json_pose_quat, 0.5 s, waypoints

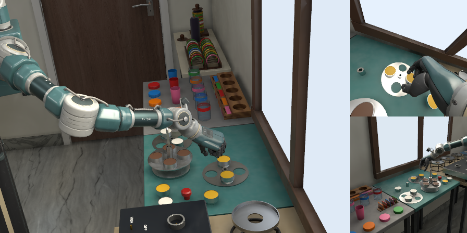R 636 -381 904, 13 30 -94, 92 -40 0, 20, tips 15 22 124, 16 71 125, 6 44 74, -10 40 66, -21 39 59. Base. Camera 125 -1631 1745, 26 85 -46, 94 -34 -9
{"arm": {"position": [0.636, -0.381, 0.904], "rotation": [0.092, -0.826, -0.539, -0.139], "gripper": 0.020, "thumb": [0.015, 0.022, 0.124], "index": [0.016, 0.071, 0.125], "middle": [0.006, 0.044, 0.074], "ring": [-0.010, 0.040, 0.066], "little": [-0.021, 0.039, 0.059]}, "base": [0.000, 0.000, 0.000]}

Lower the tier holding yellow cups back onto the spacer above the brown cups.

{"arm": {"position": [0.681, -0.384, 0.862], "rotation": [0.090, -0.797, -0.583, -0.127], "index": [0.015, 0.071, 0.125], "middle": [0.007, 0.044, 0.074]}}
